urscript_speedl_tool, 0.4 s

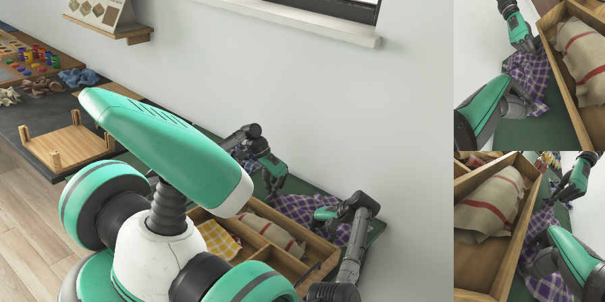R 327 873 942, 3 100 1, -63 1 78, 20, tips 15 22 124, 15 71 125, 7 44 74, -10 40 66, -22 40 60. L 191 834 1118, 2 100 3, -86 0 51, 0, tips 15 -38 126, 16 -52 126, 6 -45 63, -10 -43 56, -22 -42 51. Base. Camera 888, 2 52 85, 100 -5 0

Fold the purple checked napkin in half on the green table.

speedl(in_tool([-0.038, 0.001, 0.001, 0.00, -0.02, 0.10]), a=5) # right
rq_move(226) # right
set_thumb([0.001, 0.020, -0.002]) # right
set_index([0.002, -0.017, -0.003]) # right
set_middle([0.000, 0.000, -0.005]) # right
set_ring([0.000, 0.000, -0.006]) # right
set_little([0.001, 0.000, -0.006]) # right
speedl(in_tool([0.000, 0.000, 0.000, 0.00, 0.00, 0.00]), a=5) # left
rq_move(254) # left
set_thumb([0.000, 0.000, 0.000]) # left
set_index([0.000, 0.000, 0.000]) # left
set_middle([0.000, 0.000, 0.000]) # left
set_ring([0.000, 0.000, 0.000]) # left
set_little([0.000, 0.000, 0.000]) # left
set_base([0.000, 0.000, 0.000])
